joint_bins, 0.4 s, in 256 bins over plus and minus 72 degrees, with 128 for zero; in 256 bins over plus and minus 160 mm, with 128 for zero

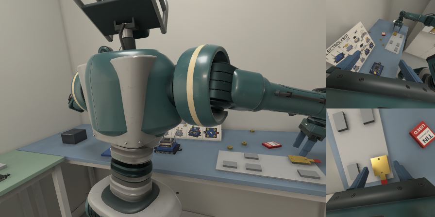R joints 67 50 -69 49 -83 87 -107, 531 -421 65, -6 34 -94, 98 22 2, 71. L joints 35 69 18 133 -65 85 -5, 330 230 428, 48 -67 -56, -85 -51 -12, 110. Torso joints 487. Base. Camera -317 -357 419, 79 58 -20, 58 -81 -8

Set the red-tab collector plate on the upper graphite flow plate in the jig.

128 127 128 127 128 128 127 158 128 128 128 128 128 128 128 255 128 128 128 128
